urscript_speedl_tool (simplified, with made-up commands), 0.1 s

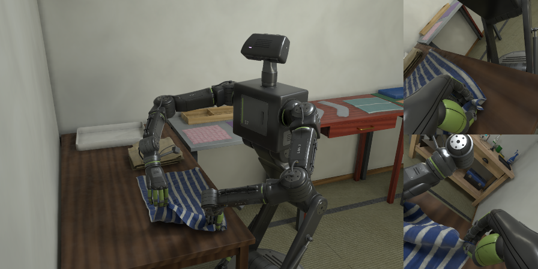R -158 766 1233, 2 100 -5, 33 -5 -94, 0, tips 16 43 122, 21 57 125, 5 57 125, -13 50 122, -27 53 109. L 53 886 1235, 0 100 2, -14 2 -99, 2, tips 17 -46 118, 20 -61 123, 4 -65 123, -13 -66 122, -28 -68 109. Base. Camera 899, 0 37 93, 100 1 0

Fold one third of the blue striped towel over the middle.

right: speedl(in_tool([0.000, 0.000, 0.000, 0.00, 0.00, 0.00]), a=5)
right: rq_move(255)
right: set_thumb([0.000, 0.000, 0.000])
right: set_index([0.000, 0.000, 0.000])
right: set_middle([0.000, 0.000, 0.000])
right: set_ring([0.000, 0.000, 0.000])
right: set_little([0.000, 0.000, 0.000])
left: speedl(in_tool([0.004, -0.013, 0.006, 0.00, 0.00, 0.00]), a=5)
left: rq_move(246)
left: set_thumb([0.000, 0.000, 0.000])
left: set_index([-0.004, 0.010, 0.006])
left: set_middle([0.000, 0.000, 0.000])
left: set_ring([0.000, 0.016, 0.000])
left: set_little([0.009, 0.026, 0.000])
set_base([0.000, 0.000, 0.00])
